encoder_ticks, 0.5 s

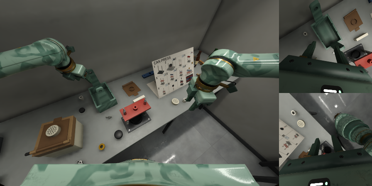R joints 113 57 -116 128 -115 90 -47, 359 -237 1049, -1 0 -100, -100 1 1, 39. L joints 91 61 -89 110 99 -90 65, 506 304 1064, 34 0 -94, -20 -98 -7, 62. Torso joints 399. Base. Head 0 52. Camera 122 0 1429, 62 0 -78, 0 -100 0
3335,2693,724,3510,743,3072,1514,39,3083,2746,1032,3298,3175,1027,2788,62,399,0,0,2048,2048,2634

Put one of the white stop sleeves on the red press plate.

3335,2692,723,3509,743,3072,1514,39,3000,2822,1068,3132,3017,1207,2811,50,399,0,0,2048,2048,2634
